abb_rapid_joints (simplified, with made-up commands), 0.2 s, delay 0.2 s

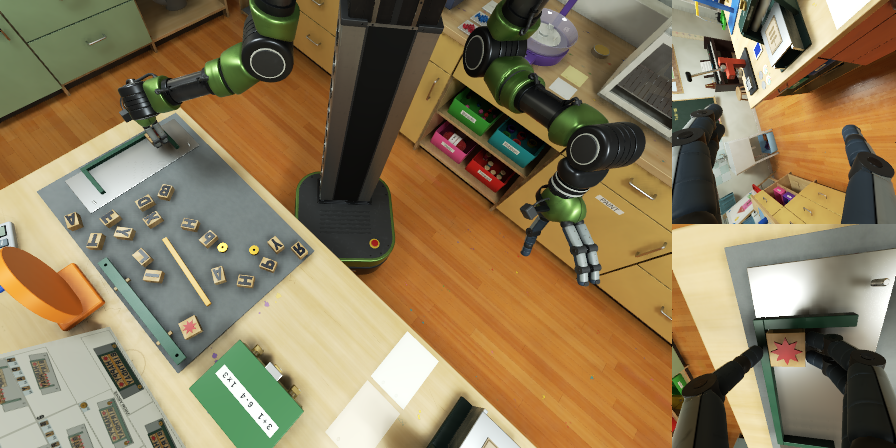R joints 87 3 66 -51 -45 -102, 25 -658 37, -10 -10 -99, 71 69 -14, 46, tips 0 -32 145, 12 31 147, -12 31 147. L joints 10 -12 124 0 -100 -1, 495 295 302, 77 14 -62, -61 -9 -78, 126, tips 0 75 145, 12 -74 147, -12 -74 147. Torso joints 816. Base. Camera 679 -203 869, -41 10 -91, 2 99 10
T_ROB_R: MoveAbsJ [87.4,3.2,65.9,-51.1,-45.2,-102.2], v10, fine, tool0;
T_ROB_R: g_MoveTo 46.2;
T_ROB_R: Set_thumb [0.0,-31.9,145.0];
T_ROB_R: Set_index [11.5,31.4,146.8];
T_ROB_R: Set_middle [-11.5,31.3,146.7];
T_ROB_L: MoveAbsJ [10.2,-12.3,124.1,-0.4,-100.1,-0.8], v10, fine, tool0;
T_ROB_L: g_MoveTo 126.1;
T_ROB_L: Set_thumb [0.0,75.2,145.4];
T_ROB_L: Set_index [11.5,-74.0,146.6];
T_ROB_L: Set_middle [-11.5,-74.0,146.6];
Set_torso [815.7];
Set_base [0.0,0.0,0.0];

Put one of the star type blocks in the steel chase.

T_ROB_R: MoveAbsJ [88.2,3.9,65.2,-51.0,-44.7,-102.8], v20, fine, tool0;
T_ROB_R: g_MoveTo 46.5;
T_ROB_R: Set_thumb [0.0,-32.1,145.0];
T_ROB_R: Set_index [11.5,30.9,146.8];
T_ROB_R: Set_middle [-11.5,30.8,146.7];
T_ROB_L: Set_index [11.5,-74.1,146.5];
T_ROB_L: Set_middle [-11.5,-74.1,146.5];
Set_base [0.1,0.1,0.0];
